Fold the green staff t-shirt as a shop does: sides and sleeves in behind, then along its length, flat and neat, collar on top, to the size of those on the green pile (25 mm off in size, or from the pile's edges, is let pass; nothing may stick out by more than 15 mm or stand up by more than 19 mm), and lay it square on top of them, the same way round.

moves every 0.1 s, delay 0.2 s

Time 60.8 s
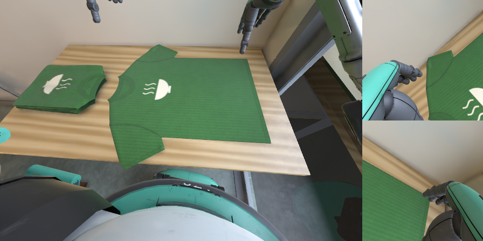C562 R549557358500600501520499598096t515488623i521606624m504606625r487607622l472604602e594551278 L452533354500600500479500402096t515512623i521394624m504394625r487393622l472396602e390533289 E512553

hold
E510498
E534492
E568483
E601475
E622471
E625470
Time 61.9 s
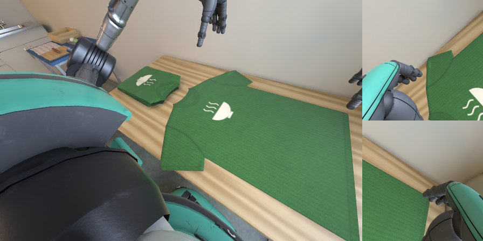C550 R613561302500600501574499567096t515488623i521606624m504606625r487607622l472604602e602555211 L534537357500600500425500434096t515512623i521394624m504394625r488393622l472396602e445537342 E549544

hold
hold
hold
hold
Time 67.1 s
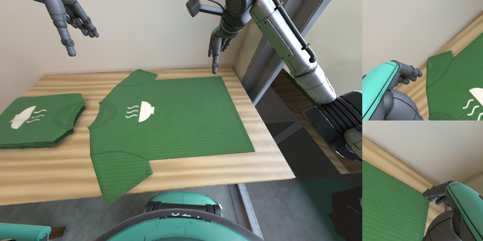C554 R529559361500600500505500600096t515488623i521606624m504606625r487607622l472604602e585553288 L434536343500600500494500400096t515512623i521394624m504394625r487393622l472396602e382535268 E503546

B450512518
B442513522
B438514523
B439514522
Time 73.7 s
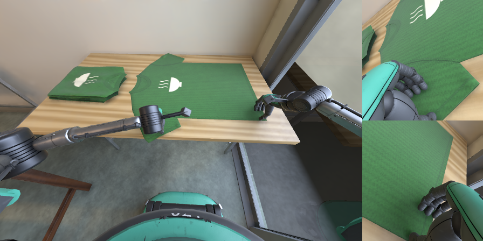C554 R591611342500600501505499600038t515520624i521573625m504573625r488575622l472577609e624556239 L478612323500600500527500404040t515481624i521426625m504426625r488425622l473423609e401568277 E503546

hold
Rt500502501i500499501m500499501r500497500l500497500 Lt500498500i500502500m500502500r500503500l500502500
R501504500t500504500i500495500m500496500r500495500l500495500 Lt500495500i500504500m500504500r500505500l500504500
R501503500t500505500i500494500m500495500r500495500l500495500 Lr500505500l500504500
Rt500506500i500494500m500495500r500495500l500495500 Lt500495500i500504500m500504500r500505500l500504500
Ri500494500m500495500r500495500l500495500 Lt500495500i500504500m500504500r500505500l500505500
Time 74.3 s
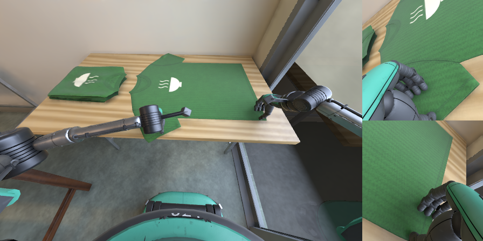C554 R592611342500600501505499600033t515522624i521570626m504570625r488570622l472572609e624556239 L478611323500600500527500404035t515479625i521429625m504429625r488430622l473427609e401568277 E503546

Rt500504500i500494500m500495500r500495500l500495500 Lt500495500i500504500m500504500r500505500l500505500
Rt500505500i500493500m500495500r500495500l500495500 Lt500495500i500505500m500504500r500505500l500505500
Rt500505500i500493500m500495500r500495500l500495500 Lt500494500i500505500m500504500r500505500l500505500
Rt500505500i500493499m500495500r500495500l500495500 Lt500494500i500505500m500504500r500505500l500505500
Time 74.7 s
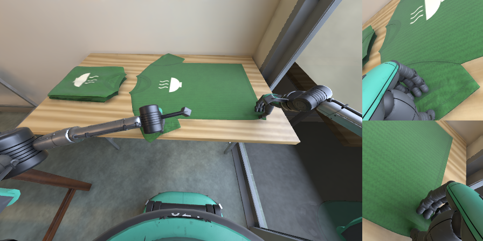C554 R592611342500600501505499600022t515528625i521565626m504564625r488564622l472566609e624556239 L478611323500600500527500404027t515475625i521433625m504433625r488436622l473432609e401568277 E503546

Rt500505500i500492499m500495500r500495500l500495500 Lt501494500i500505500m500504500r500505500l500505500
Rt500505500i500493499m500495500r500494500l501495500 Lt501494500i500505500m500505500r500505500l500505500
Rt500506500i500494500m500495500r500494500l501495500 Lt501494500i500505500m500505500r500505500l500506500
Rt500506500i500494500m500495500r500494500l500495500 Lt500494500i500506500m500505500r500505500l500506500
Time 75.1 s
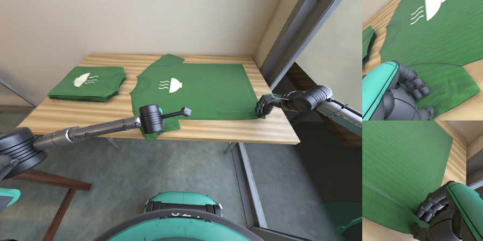C554 R592611342500600501505499600010t515533625i521557626m504558625r488558622l472560609e624556239 L478611323500600500527500404017t515469625i521438626m504437625r488442622l472439609e401568277 E503546

Rt499506499i500493499m500495500r500494500l500495500 Lt500493499i500506500m500505500r500505500l500506500
Rt499507499i500494499m500495500r500494500l500495500 L500503500t500493499i500506499m500505500r500506500l500506500
Rt500508499i500498499m500495500r500495500l500495500 Lt500493499i500507499m500505500r500506500l500506500
Rt500503499m500494500l500495500 Li500506500m500505500r500505500l500505500
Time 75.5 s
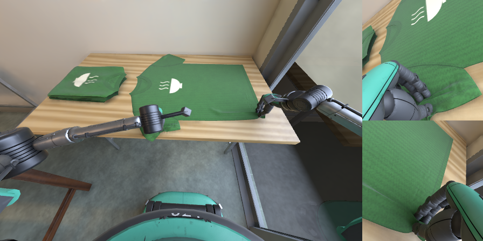C554 R592611342500600501505499600002t515536625i521553626m504553626r488550622l472554609e624556239 L478611323500600500527500404005t515463625i521444626m504443625r488448622l472446610e401568277 E503546

Rt500512496i499492497m500497498 L500503499t500494500i500506500m500505500
Rt502528489i498483494m501493496 Lt500493499i500507498m500506499
Rt505541478i497476489m501490493 Lt500496499i500507498m500506499
Rt506545474i498473487m501488493 Lt501489496i499507497m500503498
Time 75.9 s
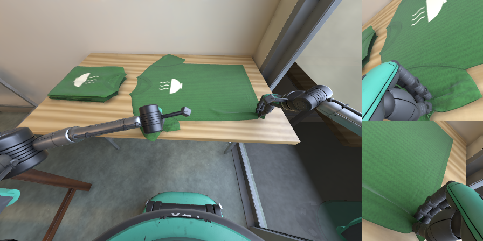C554 R592611342500600501505499600000t515537625i521553626m504551626r488547622l472549609e624556239 L478611323500600500527500404000t515462626i521447626m504447626r488453622l472451610e401567277 E503546

Rt506545473i498473486 Lt503472489i498515494m501507496
Lt506458478i497523489m501511494
Rm500487493 Lt507454473i497526487m501512493
hold
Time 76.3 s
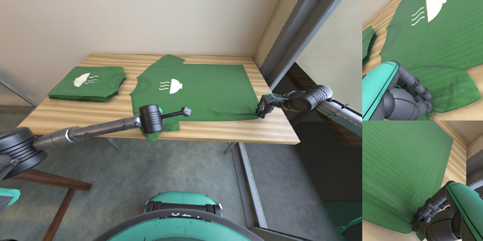C554 R592611342500600501505499600000t516538625i521552626m505551625r488547622l472549609e624556239 L478611323500600500527500404000t514460625i522448626m505448626r488453622l472451610e401568277 E503546

Rt505545474 Lm500513493
hold
hold
Li497527486
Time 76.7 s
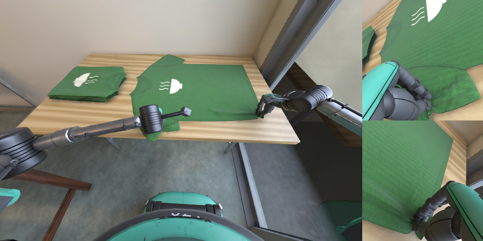C554 R592611342500600501505499600000t517538625i522552626m509551626r488547622l472549609e624556239 L478611323500600500527500404000t513459625i521448626m502448625r488453622l472451610e401568277 E503546

hold
L500502500
R499502499 L500498500
R499500500 L500493501500501500500
R500498500 L500488503500502500500
R500496500 L500485504500502500500
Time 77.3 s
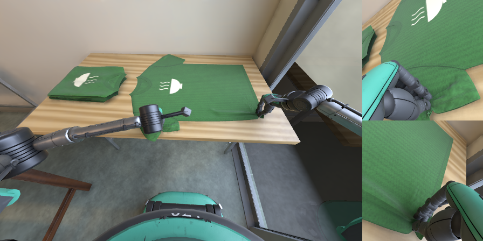C554 R591611342500600500505500600000t517538625i522552626m508551626r488547622l472549609e624556239 L478611323500600500527500404000t513458624i521448626m501448625r488453622l472451610e401567277 E503546

R500493501 L500483504500502500500
R500492502 L501483505500503500500
R500492502 L501482506500503500500
R500493502 L500482507500503500500e500490506
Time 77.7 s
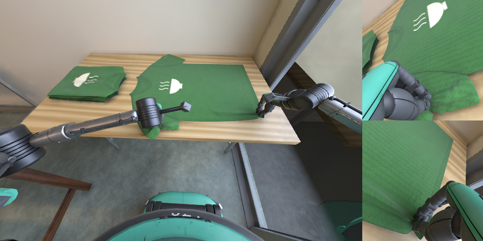C554 R591609342500600500505500600000t517538625i522552626m509551626r488547622l472549609e624555239 L478605324500600500524500403000t513458624i521448626m501448625r488453622l472451610e400565278 E503546

R500493503 L500482508500503500500
R500493504 L500482510500503500500
R500493504 L500482511500503500500
R501493504 L500482512500503500500
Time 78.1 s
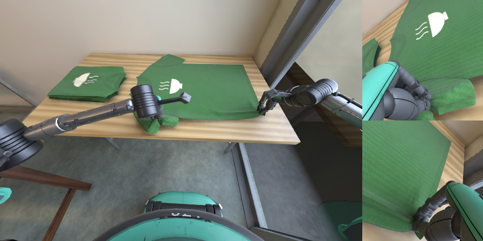C554 R591606343500600500505500600000t517538625i522552626m509551626r488547622l472549609e623555240 L478597327500600500519500402000t513458624i521448626m501448625r488453622l472451610e400562281 E503546

R501493504 L500484513500503500500
R500493505 L500485514500503500500
R500494505 L499486514500503500500
R500495505 L499487514500503500500
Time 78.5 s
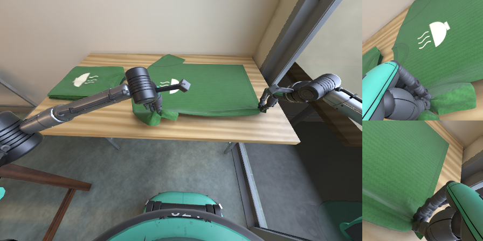C554 R592603345500600500505500600000t517538625i522552626m509551626r488547622l472549609e623556242 L478591332500600500515500401000t513458624i521448626m501448625r488453622l472451610e401559283 E503546

R500496505 L499488513
R500496505 L499490512500502500500
R500497504 L499492511500502500500
R500497503 L500494509
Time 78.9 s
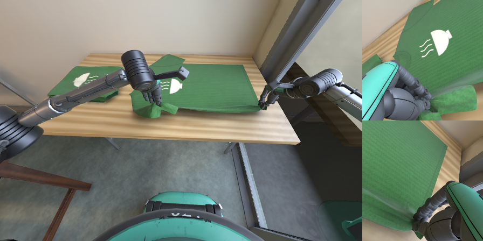C554 R592601347500600500505500600000t517538625i522552626m509551626r488547622l472549609e622557244 L478585338500600500512500401000t513458624i521448626m501448625r488453622l472451610e402557285 E503546

L500496505501501500500
hold
hold
hold
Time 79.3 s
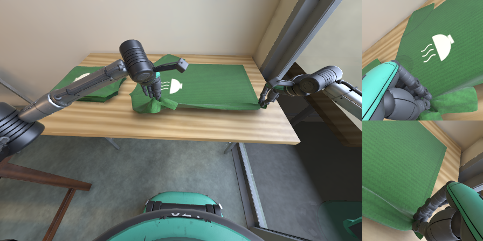C554 R592600348500600500505500600000t517538625i522552626m509551626r488547622l472549609e622557244 L477583341500600500510500400000t513458624i521448626m501448625r488453622l472451610e402556285 E503546

hold
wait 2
R500497502 L500497503
R500494504 L501493506499501500500
R500491506 L501490509
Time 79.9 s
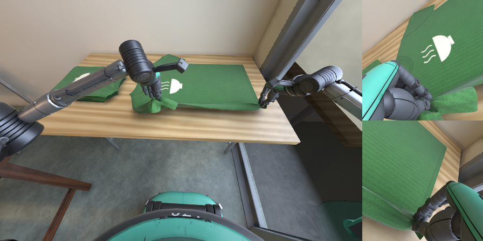C554 R592600349500600500505500600000t517538625i522552626m509551626r488547622l472549609e621557245 L477583342500600501510501400000t513458624i521448626m501448625r488453622l472451610e402556285 E503546

R500490507 L501489511500502500500e503492505
R500489508 L501489512
R500489509 L501487514500502500500
R501488510 L502486514500502499500
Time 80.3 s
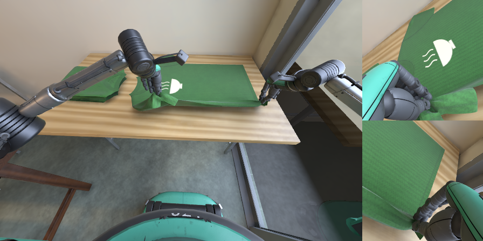C554 R592596352500600500505500600000t517538625i522552626m509551626r488547622l472549609e620558248 L478579346500600500507500400000t513458624i521448626m501448625r488453622l472451610e404554288 E503546

R501487510 L502484515
R501486511 L501484516501502500500
R500485511 L501483517
R500485512 L502483518500502500500
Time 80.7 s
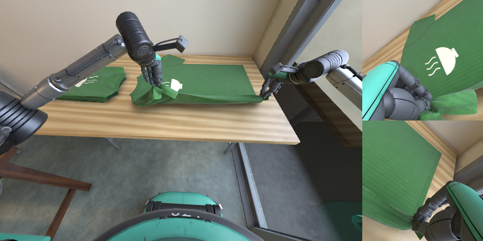C554 R592591356500600500505500600000t517538625i522552626m509551626r488547622l472549609e618559252 L479573352500600500505500400000t513458624i521448626m501448625r488453622l472451610e406551290 E503546

R501485512 L501483518500502500500
R501485513 L501482518500502500500
R500485513 L501481518500502500500
R500485513 L501481518
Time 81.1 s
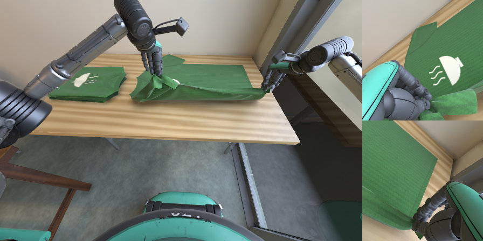C554 R592585361500600500505500600000t517538625i522552626m509551626r488547622l472549609e616558258 L479566360500600500502500400000t513458624i521448626m501448625r488453622l472451610e410548294 E503546

R501485513 L500481518501501500500
R501485513 L501482518501502500500
R500485513 L501481518
R500486513 L501482517500502499500
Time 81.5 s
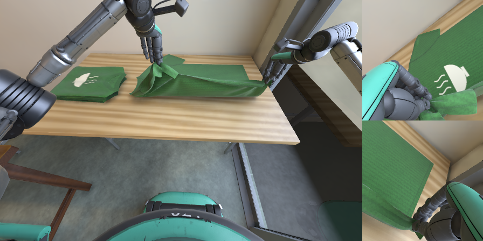C554 R593579366500600500505500600000t517538625i522552626m509551626r488547622l472549609e613557264 L480559367500600500500500400000t513458624i521448626m501448625r488453622l472451610e415544297 E503546

R501486512 L500482517
R501487512 L500483516
R501487511 L501484515501501500500
R500488511 L501485514
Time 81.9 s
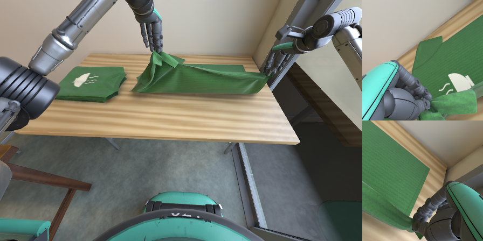C554 R593574372500600500505500600000t517538625i522552626m509551626r488547622l472549609e609555270 L480552374500600500498500400000t513458624i521448626m501448625r488453622l472451610e420539300 E503546

R500489510 L501485513500501500500
R500490509 L500486512500501500500e509486504
R501491508 L500488511
R500492508 L500489510
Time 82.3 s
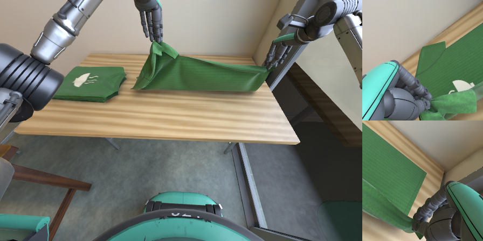C554 R593569376500600500505500600000t517538625i522552626m509551626r488547622l472549609e606553274 L480546380500600500496500400000t513458624i521448626m501448625r488453622l472451610e424534301 E503546

R500493507 L500491508
L500494504
hold
hold
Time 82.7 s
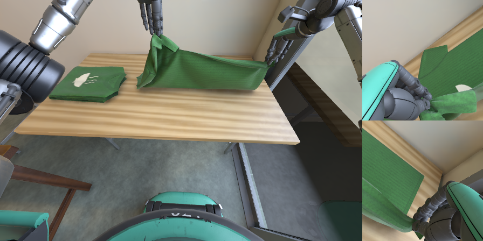C554 R593567379500600500505500600000t517538625i522552626m509551626r488547622l472549609e604551277 L480543383500600500496500400000t513458624i521448626m501448625r488453622l472451610e427531302 E503546

hold
L500500500
hold
R500499500 L500500500500501500500
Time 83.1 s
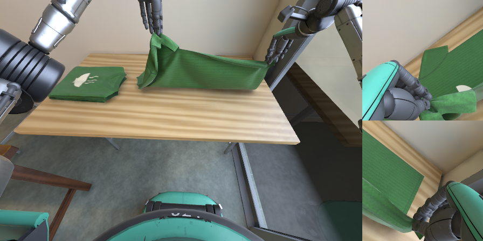C554 R593567379500600500505500600000t517538625i522552626m509551626r488547622l472549609e604551277 L480542384500600500496500400000t513458624i521448626m501448625r488453622l472451610e427531302 E503546

hold
hold
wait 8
R500503496 L500502496
R500507492 L500506492500499500500
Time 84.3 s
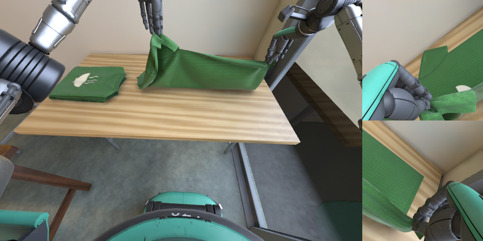C554 R593567379500600500505500600000t517538625i522552626m509551626r488547622l472549609e604551277 L480543384500600500495500400000t513458624i521448626m501448625r488453622l472451610e427531302 E503546

R500509489 L499509489
R499509488 L499510488
R499511487 L499511487
R499513486 L499512486500499500500
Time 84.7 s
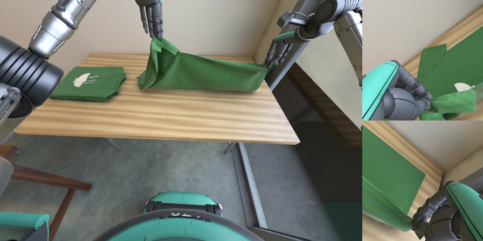C554 R593570375500600500505500600000t517538625i522552626m509551626r488547622l472549609e607553273 L480546380500600500496500400000t513458624i521448626m501448625r488453622l472451610e424534301 E503546

R500513486 L499513485
R500513485e511503484 L499513484500499500500
R499513485 L500514483500499500500
R499514484 L499516482
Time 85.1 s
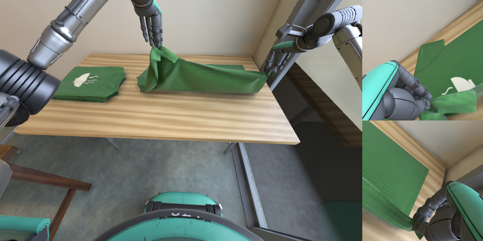C554 R593576369500600500505500600000t517538625i522552626m509551626r488547622l472549609e611556267 L480551374500600501498501400000t513458624i521448626m501448625r488453622l472451610e419539299 E503546

R499515484 L499517482499498500500
R500515484 L499517481
R500514485 L500517481500498500500
R500515485 L499517480e487508492
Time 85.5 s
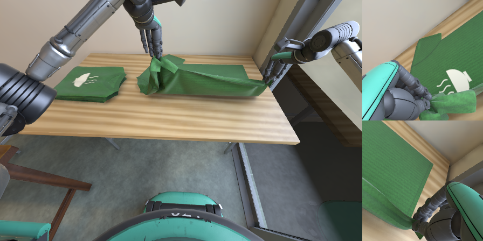C554 R592582363500600500505500600000t517538625i522552626m509551626r488547622l472549609e615557260 L480558367500600500500500400000t513458624i521448626m501448625r488453622l472451610e414544297 E503546

R499514486 L499518479499499500500
R499514485 L498518479499498500500
R499514486 L498519478
R499514486 L499519478500498501500
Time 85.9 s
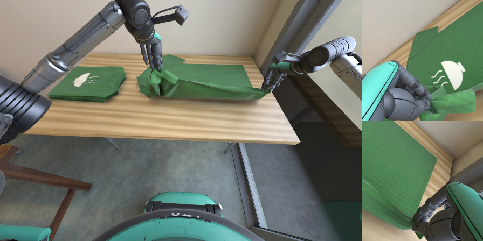C554 R592588357500600500505500600000t517538625i522552626m509551626r488547622l472549609e618558254 L479566358500600500502500400000t513458624i521448626m501448625r488453622l472451610e410547293 E503546

R500513486 L499519478500498501500
R500513487 L499519478500498500500
R500513488 L498519478500498500500
R499512488 L498520478499498500500
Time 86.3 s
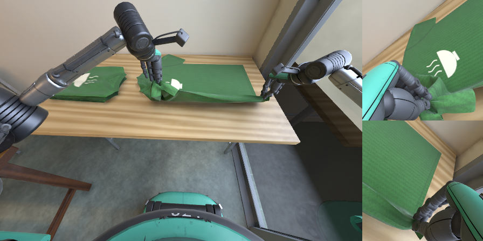C554 R592593351500600500505500600000t517538625i522552626m509551626r488547622l472549609e621557248 L479573349500600501505501400000t513458624i521448626m501448625r488453622l472451610e405552289 E503546

R499511489 L498520479499498500500
R500511490 L499520480500497500500
R500510492 L499520481500497500500e494505493
R500509493 L500520481500497500500
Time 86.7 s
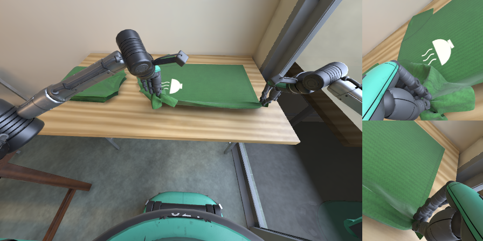C554 R592598347500600500505500600000t517538625i522552626m509551626r488547622l472549609e622556243 L478582341500600500509500400000t513458624i521448626m501448625r488453622l472451610e402556285 E503546

R500509494 L500520482500497500500
R499508494 L500520482499497500500
R499507494 L500520483499496501500
R500506495 L500520484500496501500
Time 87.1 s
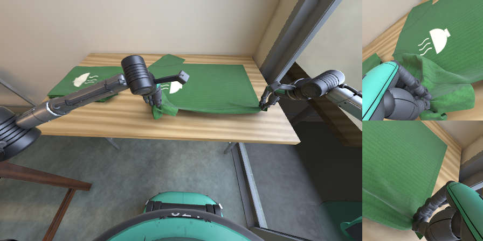C554 R591602344500600500505500600000t517538625i522552626m509551626r488547622l472549609e623555241 L478590333500600500513500401000t513458624i521448626m501448625r488453622l472451610e400558282 E503546

R500506496 L500519486500496500500
R500506496 L500518487500496500500
R500506496 L500517488500496500500
R500506497 L500516489500497500500
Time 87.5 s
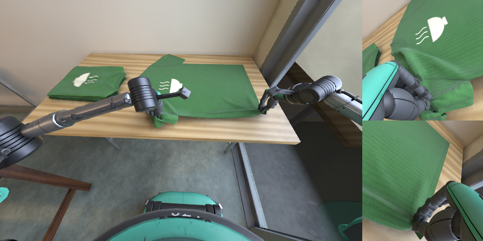C554 R591605343500600500505500600000t517538625i522552626m509551626r488547622l472549609e624555239 L478598327500600500519500402000t513458624i521448626m501448625r488453622l472451610e400562280 E503546

R500505497 L499515491500497500500
R500504497 L499514493500497500500
R500504497 L500513494500497500500
R500504497 L500512495500497500500
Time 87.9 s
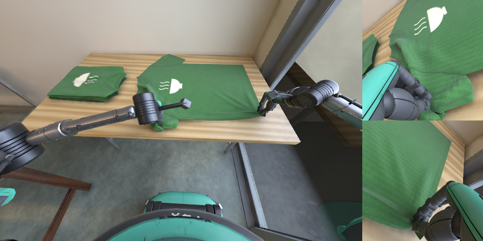C554 R591607341500600500505500600000t517538625i522552626m509551626r488547622l472549609e624554238 L478604323500600500523500403000t513458624i521448626m501448625r488453622l472451610e400565278 E503546

R500504498 L500510495
R500503498 L500509496500498500500e500500499
L500505498e500499501
hold
